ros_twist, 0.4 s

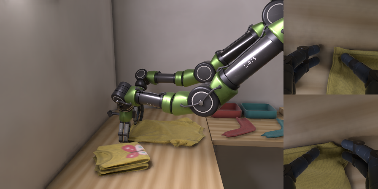R 725 -247 21, 9 -1 -100, 0 -100 1, 37, tips 0 -28 146, 12 27 147, -12 26 147. L 694 2 19, 7 1 -100, 14 -99 0, 36, tips 0 27 146, 12 -27 147, -12 -27 146. Base. Camera 283 991 467, 31 -92 -23, -95 -31 -3

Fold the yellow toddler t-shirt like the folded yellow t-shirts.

right_twist: {linear: {x: 0.000, y: -0.002, z: 0.057}, angular: {x: 0.01, y: -0.12, z: 0.00}}
right_gripper: {position: 0.112}
right_thumb: {thumb_x: 0.000, thumb_y: -0.073, thumb_z: 0.001}
right_index: {index_x: 0.000, index_y: 0.072, index_z: 0.001}
right_middle: {middle_x: 0.000, middle_y: 0.077, middle_z: -0.005}
left_twist: {linear: {x: 0.001, y: 0.001, z: 0.057}, angular: {x: 0.01, y: -0.12, z: 0.00}}
left_gripper: {position: 0.111}
left_thumb: {thumb_x: 0.000, thumb_y: 0.082, thumb_z: 0.001}
left_index: {index_x: 0.000, index_y: -0.072, index_z: 0.001}
left_middle: {middle_x: 0.000, middle_y: -0.074, middle_z: 0.001}
cmd_vel: {linear: {x: 0.000, y: 0.000}, angular: {z: 0.000}}
